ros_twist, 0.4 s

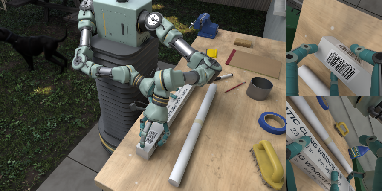R 334 450 92, 2 98 -20, 87 9 49, 111, tips 0 -62 147, 56 32 146, -55 33 146. L 547 455 51, 49 -1 -87, -45 -86 -25, 76, tips 0 46 147, 40 -23 147, -40 -23 147. Camera 972 668 693, -66 -37 -66, -49 87 1

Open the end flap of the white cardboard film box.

right_twist: {linear: {x: 0.000, y: 0.000, z: 0.000}, angular: {x: 0.00, y: 0.00, z: 0.00}}
right_gripper: {position: 0.114}
right_thumb: {thumb_x: 0.000, thumb_y: -0.006, thumb_z: -0.001}
right_index: {index_x: 0.000, index_y: 0.000, index_z: 0.000}
right_middle: {middle_x: 0.000, middle_y: 0.000, middle_z: 0.000}
left_twist: {linear: {x: 0.000, y: 0.000, z: -0.002}, angular: {x: 0.00, y: 0.00, z: 0.00}}
left_gripper: {position: 0.076}
left_thumb: {thumb_x: 0.000, thumb_y: 0.000, thumb_z: 0.000}
left_index: {index_x: 0.000, index_y: 0.000, index_z: 0.000}
left_middle: {middle_x: 0.000, middle_y: 0.000, middle_z: 0.000}
